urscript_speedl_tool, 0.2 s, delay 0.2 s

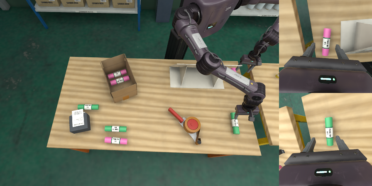R 656 1022 282, 23 95 -22, -96 26 8, 70. L 750 1024 640, -4 98 -20, -98 0 20, 70. Base. Camera 1153, -1 91 41, 100 1 0

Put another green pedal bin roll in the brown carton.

speedl(in_tool([-0.025, 0.027, 0.215, 0.00, 0.00, 0.00]), a=5) # right
rq_move(100) # right
speedl(in_tool([-0.058, 0.014, 0.204, 0.00, 0.00, 0.00]), a=5) # left
rq_move(94) # left
set_base([0.000, 0.000, 0.00])
